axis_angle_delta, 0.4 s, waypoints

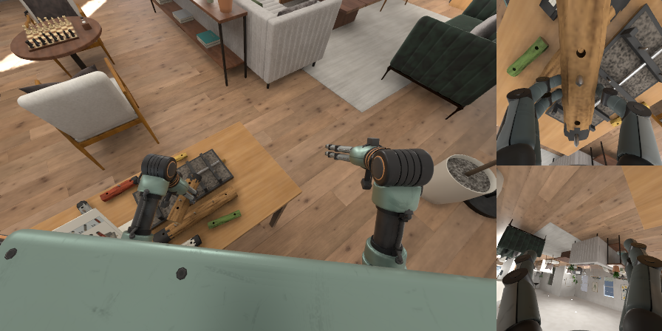R 494 -285 378, 68 -13 -72, 1 99 -16, 126, tips 0 -75 146, 12 74 147, -12 74 147. L 373 280 159, 1 0 -100, 18 98 1, 45, tips 0 31 145, 12 -31 147, -12 -31 147. Base. Camera 141 6 847, 50 5 -87, 10 -100 0

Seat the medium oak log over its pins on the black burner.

right position: 0.0 0.1 0.0; rotation: -0.83 -0.55 0.08 0.1
left position: 0.5 7.8 -3.3; rotation: 0.00 0.04 -1.00 27.3; gripper: 3.1; thumb: 0.0 -3.1 -1.2; index: 0.0 2.6 -0.8; middle: 0.0 2.6 -0.8
base: 0.0 0.0 0.0
